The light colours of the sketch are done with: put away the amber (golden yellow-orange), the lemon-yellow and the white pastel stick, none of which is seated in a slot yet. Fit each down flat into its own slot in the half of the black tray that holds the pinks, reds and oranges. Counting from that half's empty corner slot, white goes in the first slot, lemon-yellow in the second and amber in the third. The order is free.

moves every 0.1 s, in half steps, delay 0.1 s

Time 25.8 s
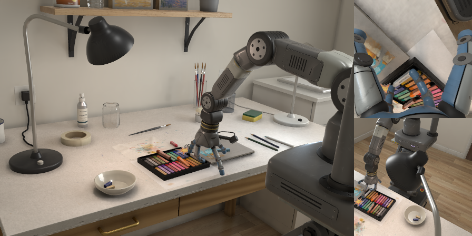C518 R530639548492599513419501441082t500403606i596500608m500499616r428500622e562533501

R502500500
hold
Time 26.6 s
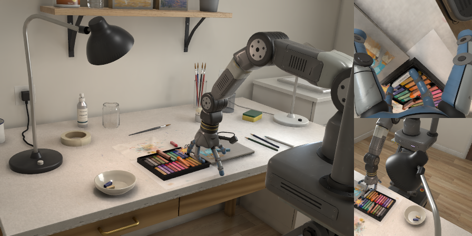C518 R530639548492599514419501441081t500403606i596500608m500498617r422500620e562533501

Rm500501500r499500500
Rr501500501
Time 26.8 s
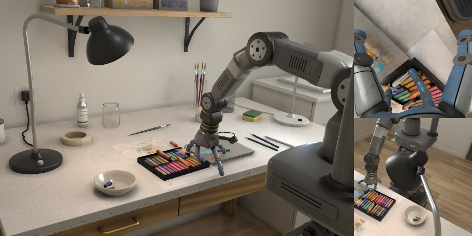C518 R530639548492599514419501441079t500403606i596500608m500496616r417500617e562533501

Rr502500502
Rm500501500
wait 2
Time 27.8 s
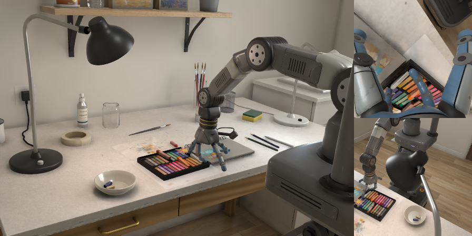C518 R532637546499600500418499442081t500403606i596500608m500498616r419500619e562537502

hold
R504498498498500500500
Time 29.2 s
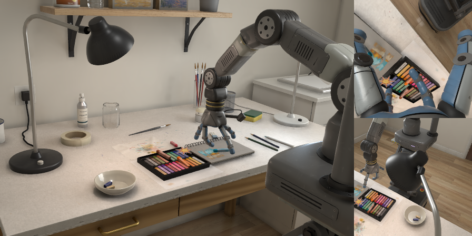C518 R535620541500600499418499443081t500403606i596500608m500498616r419500619e565519498

R506490495
R504496498
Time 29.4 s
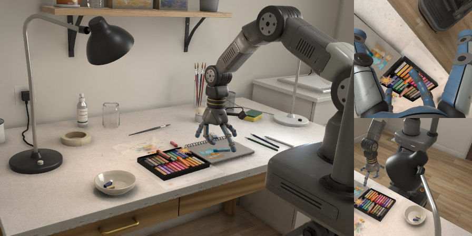C518 R536618540500600498418499443081t500403606i596500608m500498616r419500619e566517497

hold
hold
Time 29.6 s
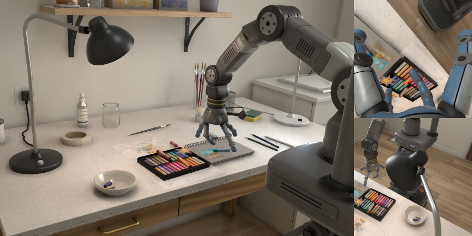C518 R536618540500600498418499443081t500403606i596500608m500498616r419500619e566517497

hold
hold
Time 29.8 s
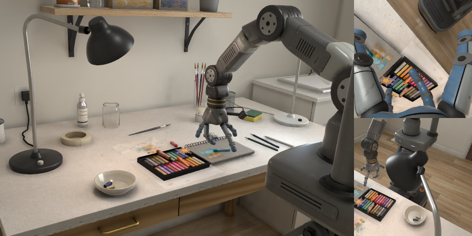C518 R536618540500600498418499443081t500403606i596500608m500498616r419500619e566517497

hold
hold
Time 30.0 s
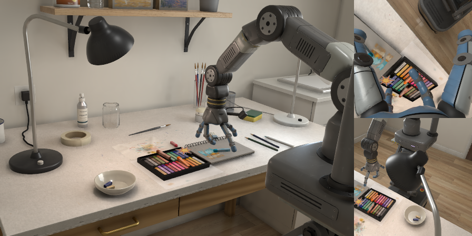C518 R536618540500600498418499443081t500403606i596500608m500498616r419500619e566517497

hold
hold
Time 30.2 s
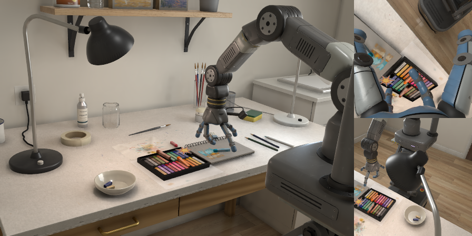C518 R536618540500600498418499443081t500403606i596500608m500498616r419500619e566517497

done
